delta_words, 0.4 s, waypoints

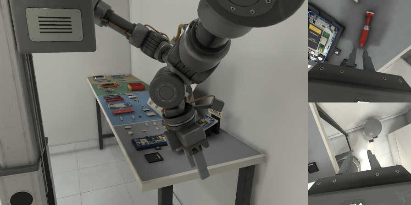R 102 297 465, 35 94 5, 27 -5 -96, 45. L 80 401 765, -3 100 -3, 68 0 -74, 20. Base. Camera 430, 0 29 96, 100 0 0

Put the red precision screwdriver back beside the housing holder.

R right 0 tipaway 0 L left 32 up 32 away 71 tipaway 0 open 6 B500500501
